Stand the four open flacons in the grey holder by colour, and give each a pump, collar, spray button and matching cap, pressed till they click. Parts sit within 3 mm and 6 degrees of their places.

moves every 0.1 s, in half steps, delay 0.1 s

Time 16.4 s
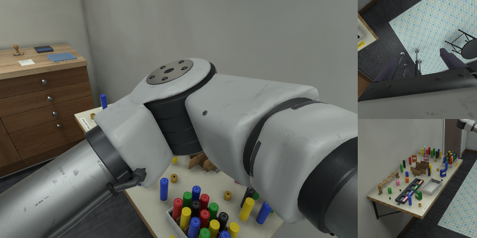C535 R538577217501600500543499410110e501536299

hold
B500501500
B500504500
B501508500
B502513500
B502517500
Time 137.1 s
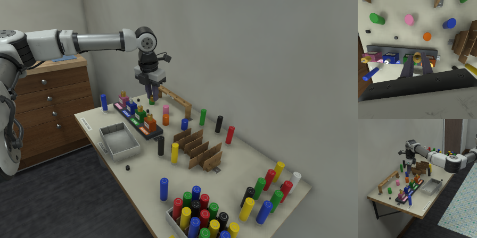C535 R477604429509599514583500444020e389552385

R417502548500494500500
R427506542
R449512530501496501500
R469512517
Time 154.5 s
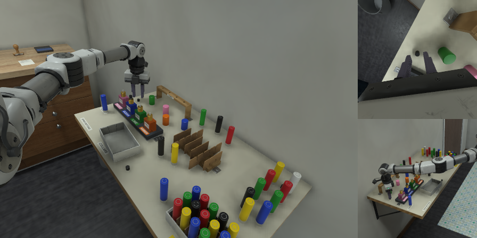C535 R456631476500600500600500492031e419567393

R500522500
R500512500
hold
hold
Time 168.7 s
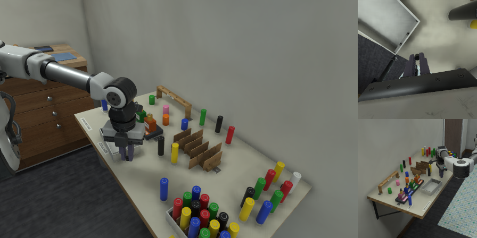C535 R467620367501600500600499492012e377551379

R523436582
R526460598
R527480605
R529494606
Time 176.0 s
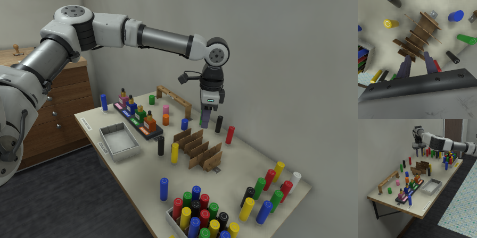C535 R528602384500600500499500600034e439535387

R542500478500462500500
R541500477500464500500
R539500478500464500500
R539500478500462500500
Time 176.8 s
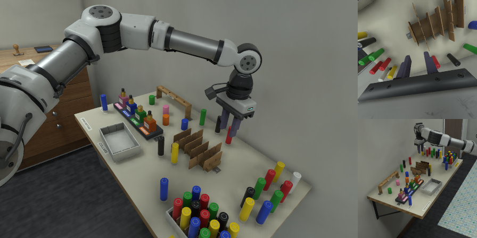C535 R546602374500600501445499584034e457533382

R542500478499464499500
R542500478499462499500
R539500478500462500500
R539500478500464500500
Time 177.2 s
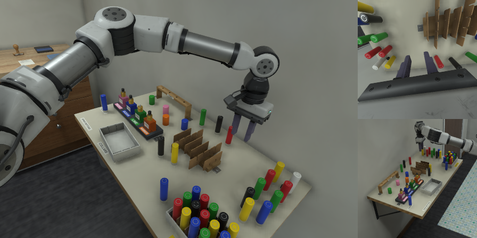C535 R555602369500600500424500565034e466534377

R541500477500464500500
R541502479500462500500
R541502479501462499500
R541500477501462499500
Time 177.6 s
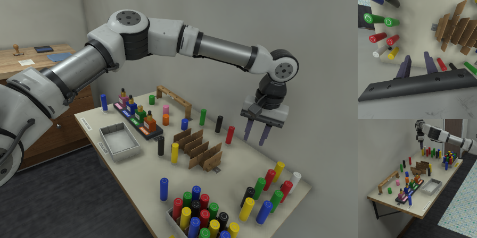C535 R564602364500600500409500541034e475535372

R541500477500462500500
R541500477500464500500
R541502479500464500500
R541502479500462500500
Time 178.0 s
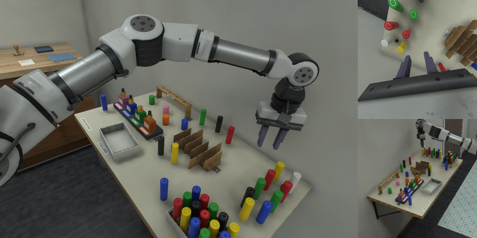C535 R573602359500600500401500514034e483536366

R541502477500462500500
R541506477501464499500
R538512479501464499500
R536518481500462500500
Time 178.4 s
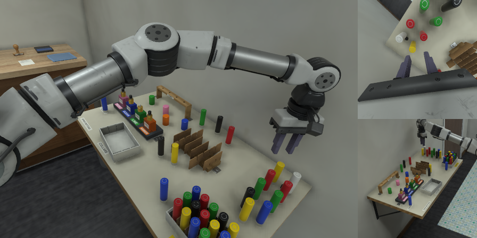C535 R581603354500600500401500486034e492539358

R535524482500462500500
R528528486500466500500
R519530488500472500500
R510526493501480499500
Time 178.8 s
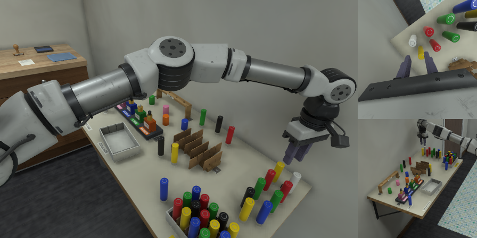C535 R588609351500600500408500460034e498544352

R506520497501488499500
R501510501
R500504500
hold
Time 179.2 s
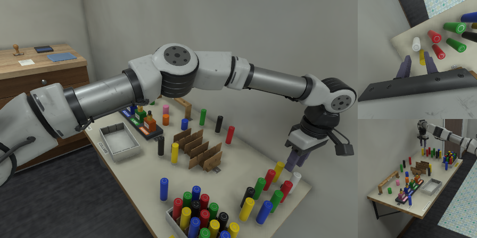C535 R589612350501600500412501453034e498546352

hold
R501510501
R500522503499502501500
R500534503
R500540500
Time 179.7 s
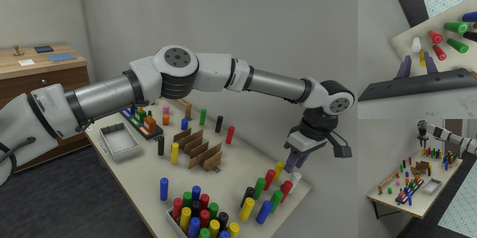C535 R589614350500600500411500454034e499547351

R500542500
R500544500
R500546500
R500542500
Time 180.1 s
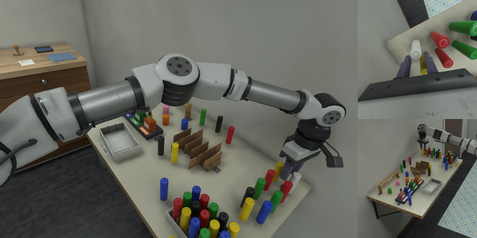C535 R589625350500600500411500454034e500553352

R500536500
R500532500
R500526500
R499520499
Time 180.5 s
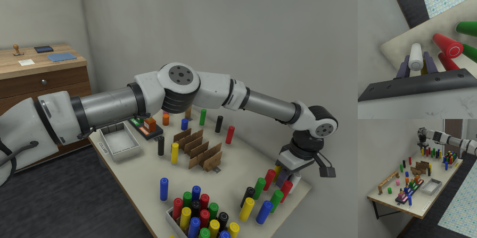C535 R589632350500600500411500454034e500557352

R500510500
hold
hold
hold
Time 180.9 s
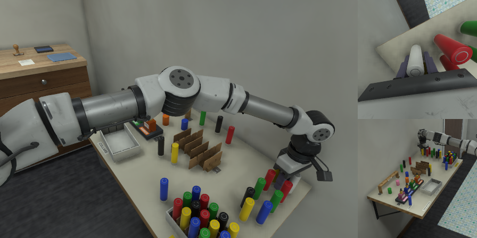C535 R589634350500600500411500454034e500557352

R500500500500500500466
hold
hold
hold
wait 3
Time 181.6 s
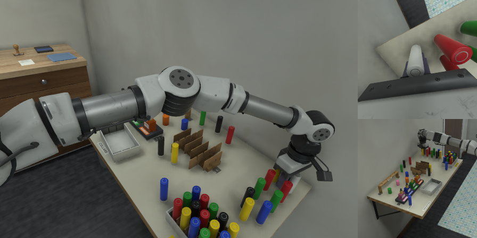C535 R589634351500600500411500454012e500557352

hold
R500496500
R499492501
R499484501
R500474500
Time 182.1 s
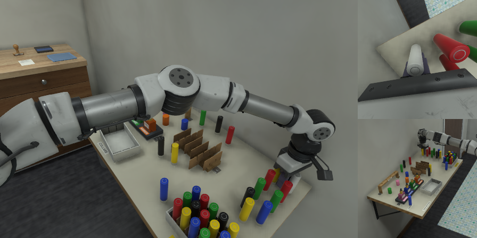C535 R589633351500600500411500454012e500556352

R500464500
R500456500
R501448501
R500446500
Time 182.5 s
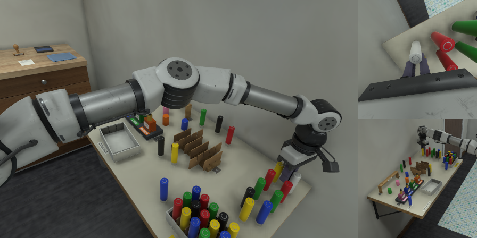C535 R589625351500600500411500454012e499553352

R500444500
R500442500
R500444500
R500448503
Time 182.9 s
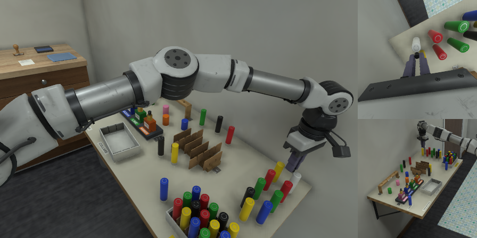C535 R589611351500600500411500454012e498546351

R488458508500496500500
R466472520500492500500
R442486534500486500500
R423498546500480500500
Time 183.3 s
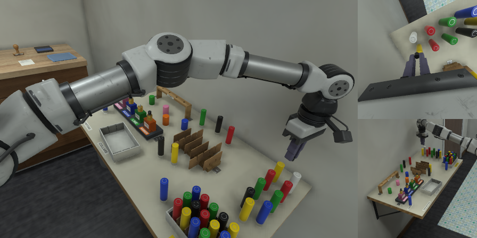C535 R584605354500600500413500450012e495541355

R412502552500478500500
R410502555499478501500
R410500555499480501500e415486561
R410500555499480501500e412496558
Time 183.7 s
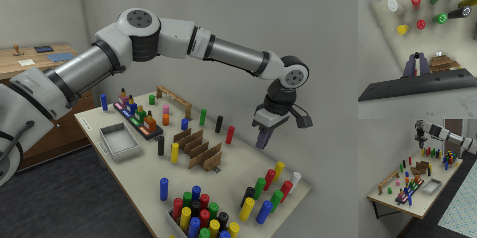C535 R563605366501600500423501436012e473532372

R410502555500478500500e411502554
R411500554500478500500e411500545
R411498554499478501500
R411498557499478501500e414496530
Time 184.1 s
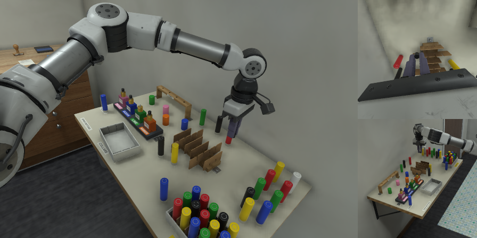C535 R544605378501600500435501424012e453532382

R411500557501480501500e411510530
R410502555501480501500e413506523
R410500555499478501500
R411498554499478501500
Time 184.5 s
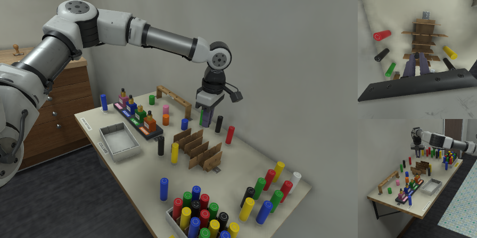C535 R524605391501600500448501414012e434532387

R411500554500478500500e416496503
R411500554500478500500e415518507
R410500555500478500500e416520503
R411500557500480500500e422508495
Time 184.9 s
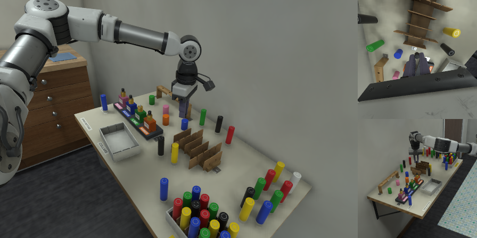C535 R505605403501600500463501407012e415534388

R411500557500480500500e430498488
R411500554500478503500e433498485
R411500554501478501500
R411500554500478500500
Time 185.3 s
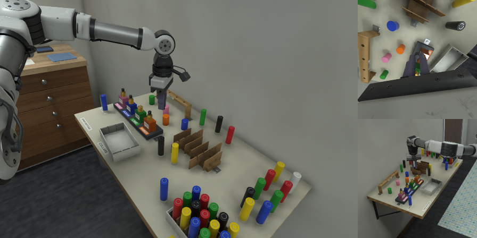C535 R488605413500600500476500403012e403533386

R415502553500480500500
R423506549500482500500
R440510538500486500500
R462512524501490501500
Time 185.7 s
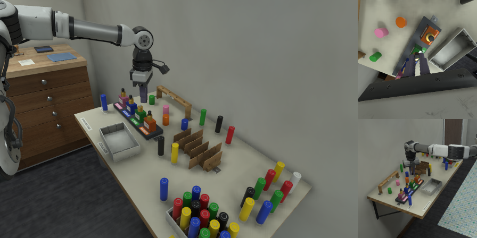C535 R470605424501600500491500400012e391534382

R482510510
R494506503500498500500
hold
R500500500
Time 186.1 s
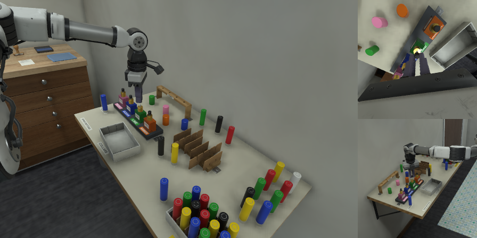C535 R466607426501600501494501400012e388535381

hold
R500500500
R499504501
R499506501
R499508501
R500508500
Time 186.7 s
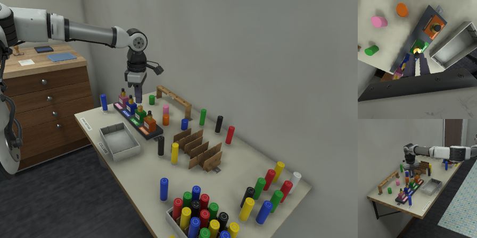C535 R466608426501600501494501400012e388535381

R500510500
R500510500
R500512500
R500512500
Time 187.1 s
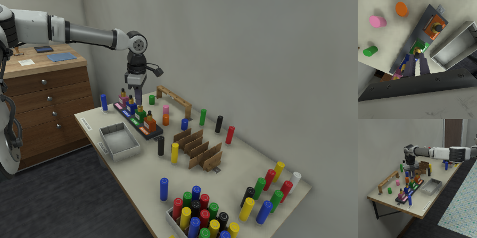C535 R466610426501600501494501400012e388536381

R500514500
R500518500
R500524500499500501500
R500526500
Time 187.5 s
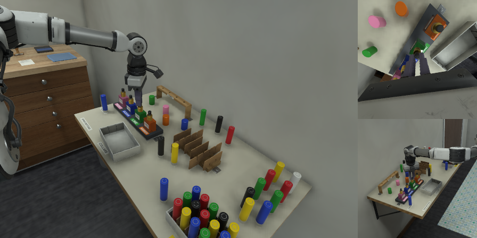C535 R466611426501600501494501400012e388536381

hold
hold
hold
R500512500
R500502500
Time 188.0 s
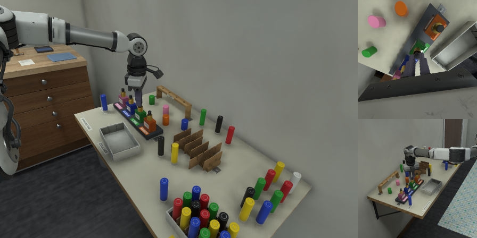C535 R466611426501600501494501400012e389537381

R500494500
R500488500
hold
hold
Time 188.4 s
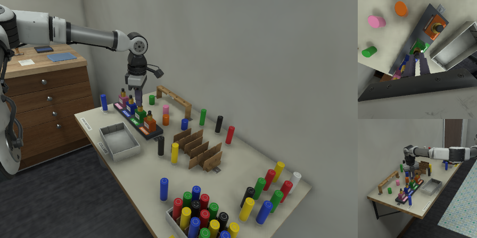C535 R466610426500600500494500400012e389536381

hold
R500504500
R500508500
R500508500
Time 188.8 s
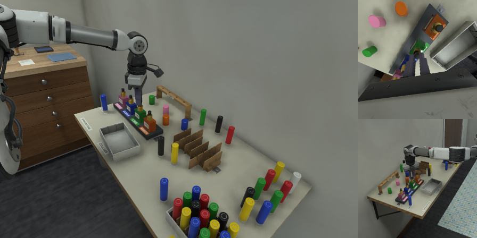C535 R466611426500600500494500400012e389536381

hold
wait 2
R500500500500500500519
hold
hold
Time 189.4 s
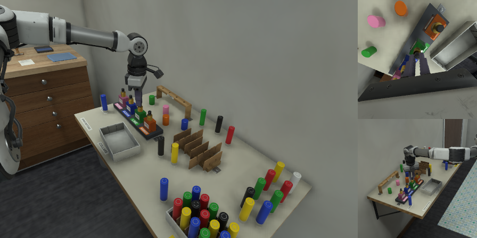C535 R466611427500600500494500400012e389536381

hold
hold
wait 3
R499480501
R494460508
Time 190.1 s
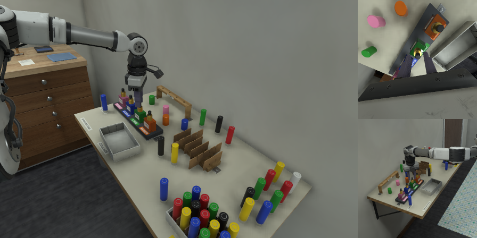C535 R466611426500600500494500400031e389535381

R474452534
R455458560
R440476579
R435494586500502500500
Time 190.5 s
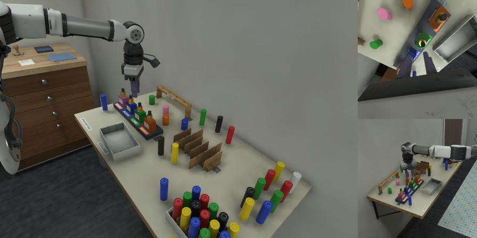C535 R459601436500600500494500400031e388534380

R435506586
R440514579
R455532557
R476546533
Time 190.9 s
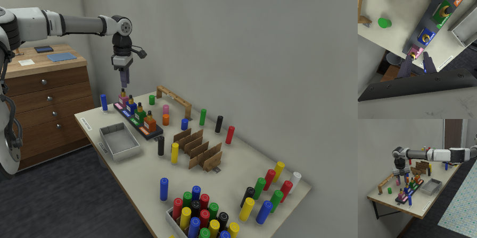C535 R446603453500600500493500400031e389540383

R491542514
R497528503
R500512500
R500504500
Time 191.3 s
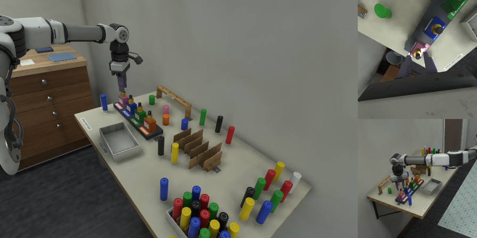C535 R444610456500600500493500400031e389543384

hold
hold
R500500500500502500469
Re499508501
R500500500500500500500
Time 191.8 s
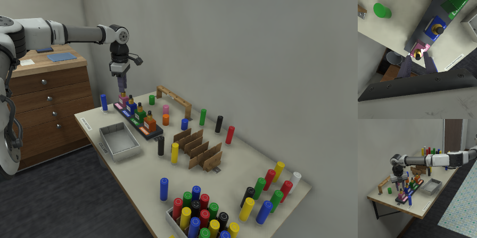C535 R444611456500600500492500400031e389544384

hold
hold
hold
hold
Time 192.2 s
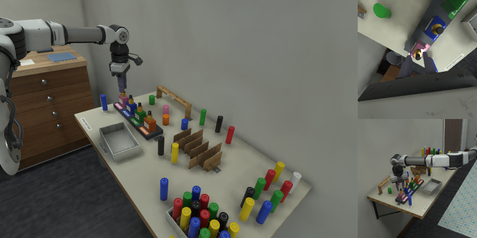C535 R444611456500600500493500400014e389544384

hold
hold
hold
R500496500
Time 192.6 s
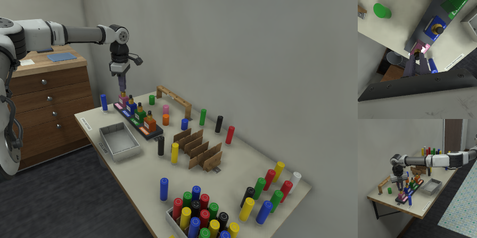C535 R444611456500600500493500400012e389544384

R500492500
R500492500
R500494500
R500496500
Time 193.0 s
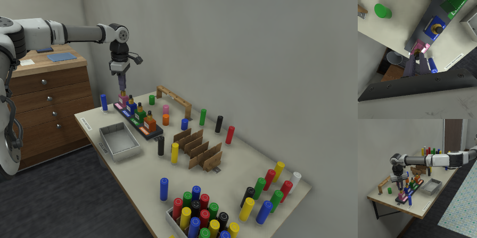C535 R444610456500600500493500400012e389544384

hold
hold
R500504500
R500508500
hold
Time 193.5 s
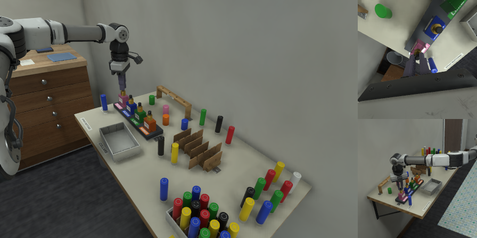C535 R443610456500600500493500400012e389544384

R501502499
hold
hold
R499500501500500500519
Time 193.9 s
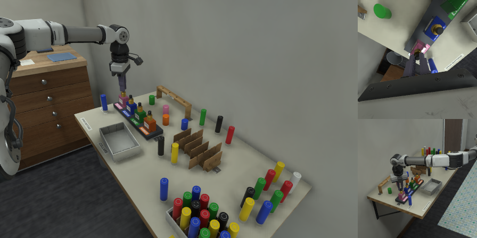C535 R444611456500600500493500400012e389544384

hold
R500500500
hold
hold
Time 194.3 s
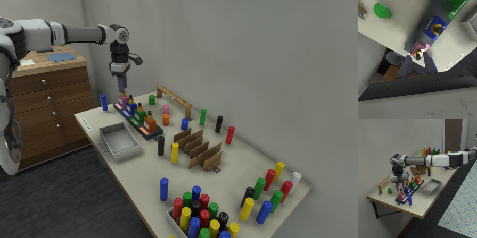C535 R444611456500600500493500400031e389544384

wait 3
R513488494500500500516
R529474484
R555472469
R580478457
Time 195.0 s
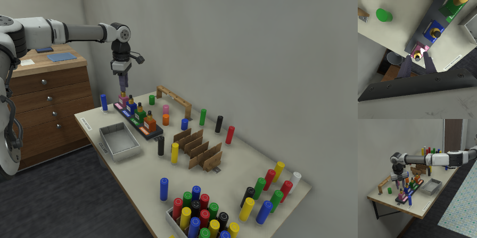C535 R448607454500600500493500400039e391541384

R593486451
R594496449
R596502448
R596506448
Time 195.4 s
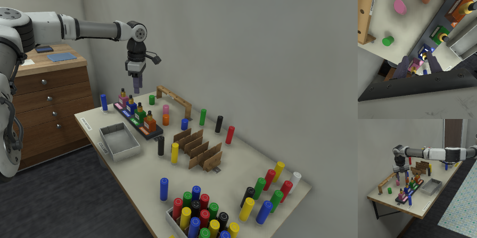C535 R468605443500600500493500400047e399538386

R593516451500502500500
R589528452
R574544460
R557552470
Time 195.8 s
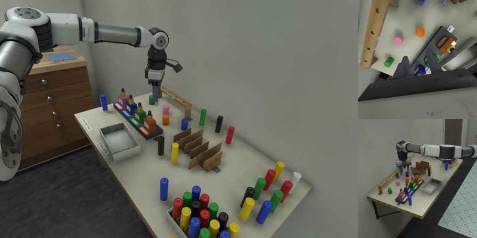C535 R485608433500600501492501400047e407539388

R533546483
R515532492
R503516497
hold
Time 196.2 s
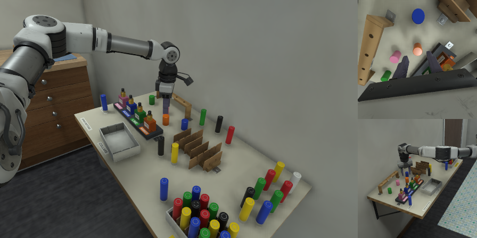C535 R494618429500600500492500400047e413543390

hold
hold
R499520501
R499540501
